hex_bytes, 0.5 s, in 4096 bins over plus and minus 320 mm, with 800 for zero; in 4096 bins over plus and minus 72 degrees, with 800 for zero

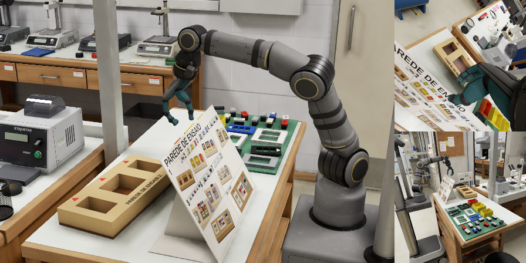R -42 494 1305, 36 93 -11, -88 37 28, 35, tips 13 16 105, 18 63 105, 3 64 105. Base. Camera 793, 0 38 93, 100 0 0

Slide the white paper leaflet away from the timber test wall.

7D07F78E380C8067FDB5F8018147FC8007EC8008007F5800800800800
